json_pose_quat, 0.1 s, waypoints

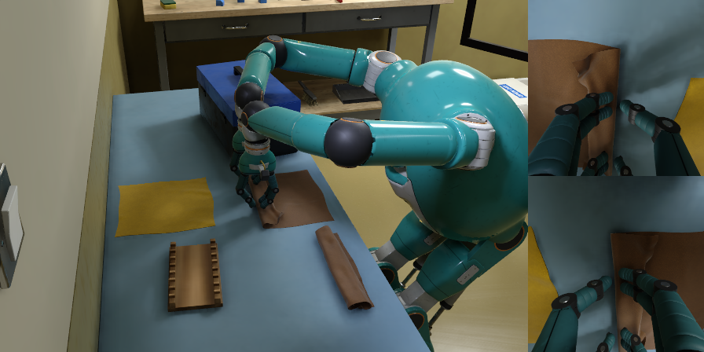R 520 -71 33, 0 0 -100, -100 1 0, 10, tips 0 -14 146, 12 12 146, -12 13 146. L 524 47 33, 0 0 -100, 100 0 0, 9, tips 0 14 145, 12 -12 146, -12 -12 146. Base. Camera 745 1181 788, -18 -84 -51, -98 21 0
{"right": {"position": [0.520, -0.071, 0.033], "rotation": [0.001, -0.703, 0.711, -0.001], "gripper": 0.010, "thumb": [0.000, -0.014, 0.146], "index": [0.012, 0.012, 0.146], "middle": [-0.012, 0.013, 0.146]}, "left": {"position": [0.524, 0.047, 0.033], "rotation": [0.002, 0.709, 0.706, 0.000], "gripper": 0.009, "thumb": [0.000, 0.014, 0.145], "index": [0.012, -0.012, 0.146], "middle": [-0.012, -0.012, 0.146]}, "base": [0.000, 0.000, 0.000]}

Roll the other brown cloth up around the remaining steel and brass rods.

{"right": {"position": [0.521, -0.071, 0.031], "gripper": 0.011, "thumb": [0.000, -0.015, 0.145], "index": [0.012, 0.013, 0.147], "middle": [-0.012, 0.013, 0.147]}, "left": {"position": [0.524, 0.047, 0.031], "rotation": [0.003, 0.709, 0.706, 0.001], "gripper": 0.010, "index": [0.012, -0.013, 0.146], "middle": [-0.012, -0.013, 0.147]}}
